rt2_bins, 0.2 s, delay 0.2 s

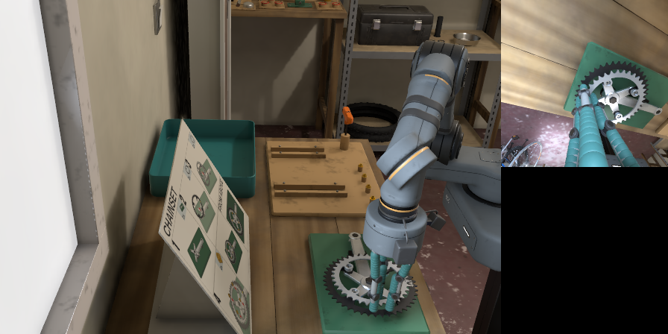R 387 315 66, 0 -1 -100, 90 -44 1, 19. Base. Camera 652 1112 799, -2 -87 -49, -100 1 2

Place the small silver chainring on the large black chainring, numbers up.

0 128 128 128 128 128 128 191 128 128 128
